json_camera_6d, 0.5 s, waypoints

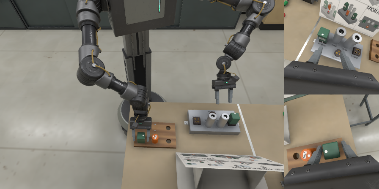R -6 237 980, 1 93 38, -100 -2 6, 62. L 446 37 998, 10 97 21, -99 11 -4, 58. Camera 967, -4 -62 -79
{"right": {"position": [-0.006, 0.237, 0.980], "rotation": [-0.059, 0.376, -0.925, -0.998, -0.016, 0.057], "gripper": 0.062}, "left": {"position": [0.446, 0.037, 0.998], "rotation": [0.058, 0.206, -0.977, -0.993, 0.110, -0.036], "gripper": 0.058}}

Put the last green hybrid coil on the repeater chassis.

{"right": {"position": [-0.006, 0.237, 0.980], "rotation": [-0.060, 0.375, -0.925, -0.998, -0.016, 0.058], "gripper": 0.030}, "left": {"position": [0.446, 0.037, 0.998], "rotation": [0.058, 0.206, -0.977, -0.993, 0.110, -0.036], "gripper": 0.058}}
